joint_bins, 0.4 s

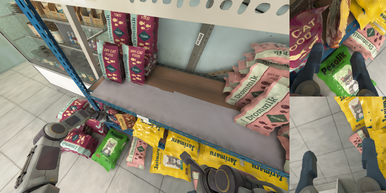R joints 143 35 66 128 63 -38 99, 292 -130 484, -1 11 -99, 100 -7 -1, 72. L joints 76 54 44 50 -7 -45 75, 453 410 195, 38 -52 -77, -80 -60 1, 43. Torso joints 124. Base. Head 24 52. Camera 229 30 941, 56 25 -79, 41 -91 0

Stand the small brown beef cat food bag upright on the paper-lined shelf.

128 128 128 128 128 128 128 255 128 127 128 127 128 128 128 152 128 128 128 128 128 128
